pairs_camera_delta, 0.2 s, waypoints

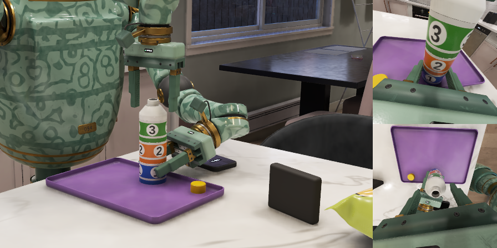R -64 -41 1228, -2 97 23, -91 -12 40, 73. L -67 87 1260, -78 45 -43, -56 -20 80, 53. Camera 421, 2 -97 -24

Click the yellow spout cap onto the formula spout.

R: position x=+24 y=-26 z=-22 rotation rx=+0.0 ry=+0.2 rz=+0.0 | L: position x=+0 y=+1 z=+0 rotation rx=-0.1 ry=+0.1 rz=-0.1 grip=-13
